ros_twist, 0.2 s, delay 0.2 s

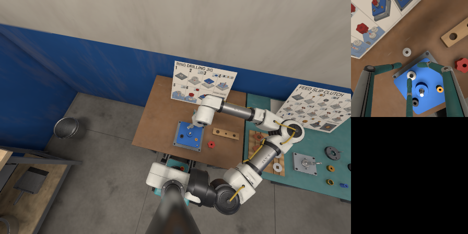R 400 -25 104, 21 8 -97, -88 -43 -23, 52, tips 0 -32 200, 28 16 200, -28 16 200. Base. Camera 85 11 955, 34 11 -93, 30 -95 0

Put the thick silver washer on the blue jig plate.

twist: {linear: {x: 0.055, y: -0.030, z: 0.005}, angular: {x: 0.10, y: -0.56, z: 0.25}}
gripper: {position: 0.052}
thumb: {thumb_x: 0.000, thumb_y: 0.000, thumb_z: 0.000}
index: {index_x: 0.000, index_y: 0.000, index_z: 0.000}
middle: {middle_x: 0.000, middle_y: 0.000, middle_z: 0.000}
cmd_vel: {linear: {x: 0.000, y: 0.000}, angular: {z: 0.00}}
